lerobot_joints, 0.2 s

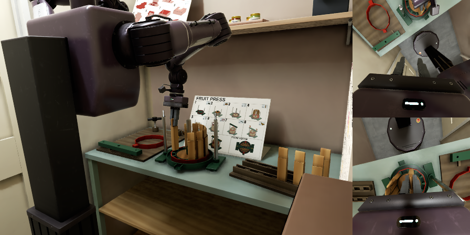R joints 100 11 -113 85 -71 24 -8, 452 -16 208, -21 3 -98, 15 99 0, 8. L joints 158 39 -115 127 -76 53 135, 332 138 479, 0 0 -100, -63 -78 0, 34. Torso joints 854. Base. Camera -444 -628 495, 81 54 -23, 54 -84 -5
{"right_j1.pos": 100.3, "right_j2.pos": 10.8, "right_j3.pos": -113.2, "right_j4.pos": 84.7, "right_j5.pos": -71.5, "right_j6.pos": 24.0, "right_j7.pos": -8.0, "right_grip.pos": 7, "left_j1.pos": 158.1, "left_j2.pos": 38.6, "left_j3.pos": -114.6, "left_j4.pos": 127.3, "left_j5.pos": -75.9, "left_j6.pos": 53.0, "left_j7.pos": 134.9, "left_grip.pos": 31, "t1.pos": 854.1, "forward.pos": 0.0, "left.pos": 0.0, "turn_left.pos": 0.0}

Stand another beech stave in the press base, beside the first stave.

{"right_j1.pos": 98.0, "right_j2.pos": 4.0, "right_j3.pos": -113.5, "right_j4.pos": 71.5, "right_j5.pos": -71.5, "right_j6.pos": 24.8, "right_j7.pos": -4.8, "right_grip.pos": 0, "left_j1.pos": 158.1, "left_j2.pos": 38.7, "left_j3.pos": -114.6, "left_j4.pos": 127.4, "left_j5.pos": -75.8, "left_j6.pos": 53.0, "left_j7.pos": 135.0, "left_grip.pos": 31, "t1.pos": 854.1, "forward.pos": -0.1, "left.pos": 0.1, "turn_left.pos": 0.0}
